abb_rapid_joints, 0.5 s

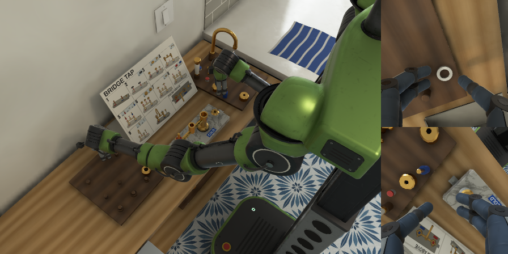R joints -13 1 112 -32 -88 -133, 498 -184 146, -1 -2 -100, -76 65 -1, 35, tips 0 -26 145, 12 26 147, -12 26 146. L joints 13 35 46 34 -50 126, 718 312 41, 5 -3 -100, 90 -44 5, 41, tips 0 30 146, 12 -29 146, -12 -29 147. Torso joints 780. Base. Camera -10 644 1262, 35 -44 -83, -78 -62 0
T_ROB_R: MoveAbsJ [-13.5,1.0,112.5,-32.4,-87.8,-132.7], vmax, fine, tool0;
T_ROB_R: g_MoveTo 35.2;
T_ROB_R: Set_thumb [0.0,-26.5,145.1];
T_ROB_R: Set_index [11.5,25.7,146.6];
T_ROB_R: Set_middle [-11.5,25.9,146.4];
T_ROB_L: MoveAbsJ [12.8,34.6,45.9,34.2,-49.8,125.9], vmax, fine, tool0;
T_ROB_L: g_MoveTo 41.5;
T_ROB_L: Set_thumb [0.0,29.8,145.5];
T_ROB_L: Set_index [11.5,-28.7,146.1];
T_ROB_L: Set_middle [-11.5,-28.9,146.8];
Set_torso [779.9];
Set_base [0.0,0.0,0.0];

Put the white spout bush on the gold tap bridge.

T_ROB_R: MoveAbsJ [-1.9,-1.0,108.6,-27.2,-77.7,-137.3], vmax, fine, tool0;
T_ROB_R: g_MoveTo 35.6;
T_ROB_R: Set_thumb [0.0,-26.8,145.2];
T_ROB_R: Set_index [11.5,26.3,146.7];
T_ROB_R: Set_middle [-11.5,26.0,146.3];
T_ROB_L: MoveAbsJ [12.8,34.7,45.9,34.2,-49.8,125.9], vmax, fine, tool0;
T_ROB_L: g_MoveTo 41.2;
T_ROB_L: Set_thumb [0.0,29.7,145.6];
T_ROB_L: Set_index [11.5,-28.1,146.0];
T_ROB_L: Set_middle [-11.5,-29.0,146.7];
